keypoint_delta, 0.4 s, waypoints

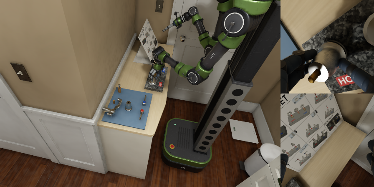R 300 671 1466, -34 77 55, 85 0 52, 126, tips 0 -75 146, 12 74 147, -12 74 147. L 149 910 1068, -30 93 -21, 75 36 56, 34, tips 0 26 145, 12 -25 146, -12 -25 146. Base. Camera 988, 3 71 70, 100 -5 0

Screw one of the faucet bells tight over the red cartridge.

R500500500499500500499500500i500500500m500500500 L503500452486494541501505632t500485495i500509497m500510497 B500500500
